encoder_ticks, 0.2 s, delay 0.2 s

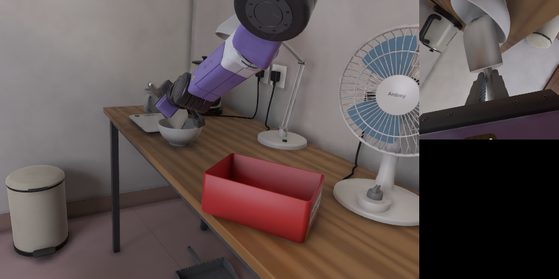R joints -26 54 -125 85 -106 -17 113, 241 580 159, -58 77 -26, -45 -57 -69, 16. Torso joints 564. Camera 595 -349 370, -21 93 -31, 97 24 7
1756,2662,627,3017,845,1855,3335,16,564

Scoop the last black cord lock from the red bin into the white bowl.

1735,2690,603,3040,1008,1821,3211,0,564
